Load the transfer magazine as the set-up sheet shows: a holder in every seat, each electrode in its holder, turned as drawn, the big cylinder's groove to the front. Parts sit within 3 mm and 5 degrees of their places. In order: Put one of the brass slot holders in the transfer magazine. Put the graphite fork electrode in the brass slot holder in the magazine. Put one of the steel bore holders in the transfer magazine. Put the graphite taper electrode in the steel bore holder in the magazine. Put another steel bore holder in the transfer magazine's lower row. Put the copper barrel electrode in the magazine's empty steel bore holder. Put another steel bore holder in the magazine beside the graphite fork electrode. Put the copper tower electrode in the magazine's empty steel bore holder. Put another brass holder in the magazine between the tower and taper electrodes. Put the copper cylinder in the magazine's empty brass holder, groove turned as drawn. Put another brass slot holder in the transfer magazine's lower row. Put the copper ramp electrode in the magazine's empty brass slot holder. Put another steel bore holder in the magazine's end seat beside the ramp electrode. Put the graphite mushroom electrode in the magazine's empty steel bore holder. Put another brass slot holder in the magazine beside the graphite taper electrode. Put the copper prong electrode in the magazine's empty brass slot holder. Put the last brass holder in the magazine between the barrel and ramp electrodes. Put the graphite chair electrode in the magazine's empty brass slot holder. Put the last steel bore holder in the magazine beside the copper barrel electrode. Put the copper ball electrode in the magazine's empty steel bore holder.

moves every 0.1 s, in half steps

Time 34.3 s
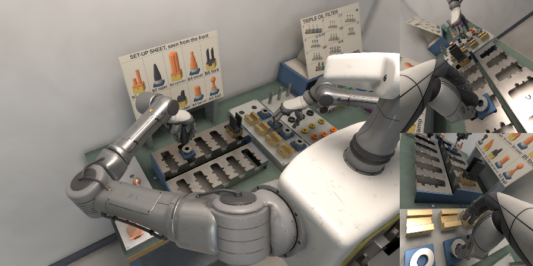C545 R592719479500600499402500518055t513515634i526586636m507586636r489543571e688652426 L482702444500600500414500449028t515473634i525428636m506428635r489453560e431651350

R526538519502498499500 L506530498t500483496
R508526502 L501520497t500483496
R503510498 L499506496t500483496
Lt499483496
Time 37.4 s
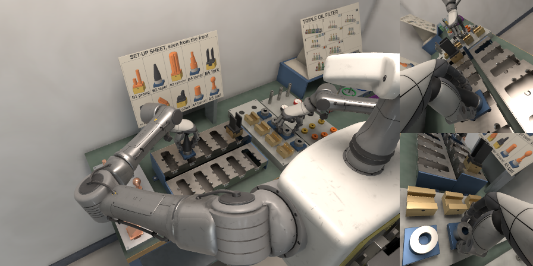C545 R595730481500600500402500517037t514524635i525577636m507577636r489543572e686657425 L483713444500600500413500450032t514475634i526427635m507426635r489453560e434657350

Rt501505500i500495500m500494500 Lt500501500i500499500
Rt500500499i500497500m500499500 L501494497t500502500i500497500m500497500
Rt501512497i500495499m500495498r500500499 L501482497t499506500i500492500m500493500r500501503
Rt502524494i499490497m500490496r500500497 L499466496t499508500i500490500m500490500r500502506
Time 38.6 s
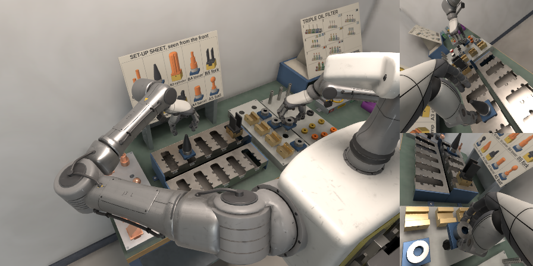C545 R592711479500600500402500517031t515527634i527575635m506574635r489544563e689647427 L481686438500600500412500453051t513483634i526416635m507416635r489457571e428642348

R433438448t503530489r500501498 L463512421499518498500
R418462436t503530489 L460528416500520500500
R410482427t503530489r500502499e454564521 L461542414500520500500
R407492427t502530490e443574523 L463548414497520499500
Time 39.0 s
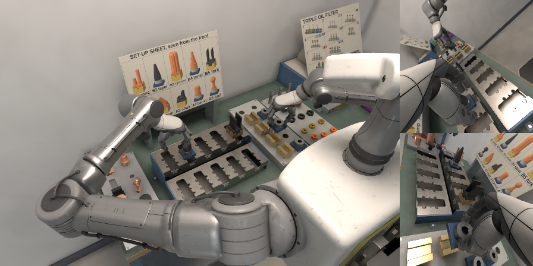C545 R576705467501600500402501517031t515527634i527575635m506574635r489546561e684652431 L473692421500600501406500466051t513483634i526416635m507416635r489457571e423643334

R406498425t502530490 L464552416497520499500
R406500425t502530490 L464552419498520501500
R406500425t502530490 L466552417500520500500
R406500425498500501500t502531489 L466552417499520498500e495500444
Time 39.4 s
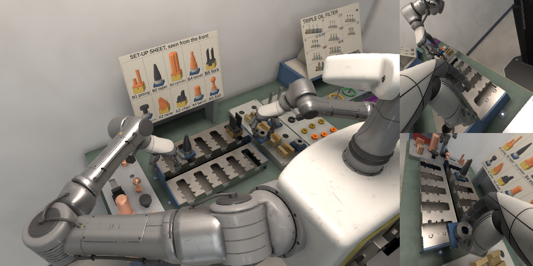C545 R557705452501600500402501518031t515527634i527575635m506574635r489547560e670668435 L466702405500600501402500479051t513483634i526416635m507416635r489457571e421645320

R407502427t502530489i497483495 L467552419497518499500
R409506426t502530489 L465552420498518501500
R418514432t502530490 L468554421498518501500
R428522440501500502500t502530490 L469554423500518500500
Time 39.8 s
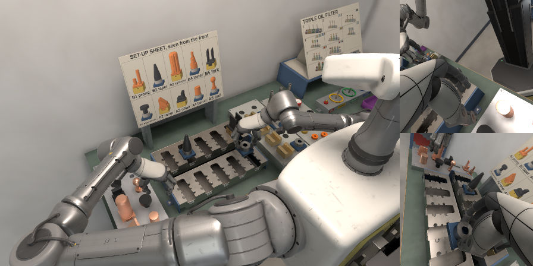C545 R538708438501600499402501518031t515527634i526575635m506574635r489547560e650681437 L459714389500600500400500492051t513483634i526416635m507416635r489457571e421645308

R452542459t502530490 L473556432500516500500
R477560479t502530489 L477556443498512501500
R496564493t502530489 L487550461498508501500
R503552498t502530490 L494538480
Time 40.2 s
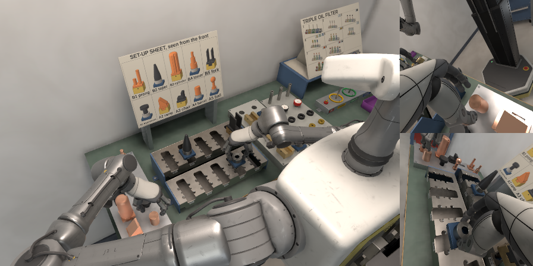C545 R533720434501600500402501518031t515527634i526575635m506574635r489547560e643689432 L454725379501600500400501500051t513483634i526416635m507416635r489457571e422647301

R506530501t502530490 L500522493
R504510499t502530490
Rt502530489
Rt502530490
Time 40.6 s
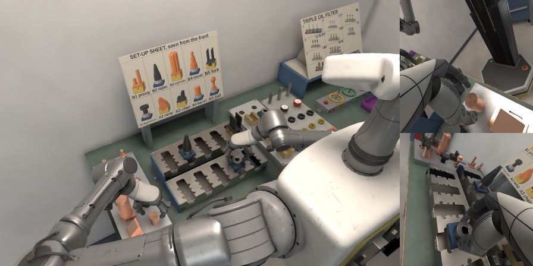C545 R533723434500600500402500518031t515527634i526575635m506574635r489547560e644691430 L454727378500600500400500500051t513483634i526416635m507416635r489457571e422648300

Rt502530490
Rt502530490
R503496501t502530490
R506496501t502530490 L504496499
R506496501t502530490m501485495
Rt502530490i497482495 L504498499
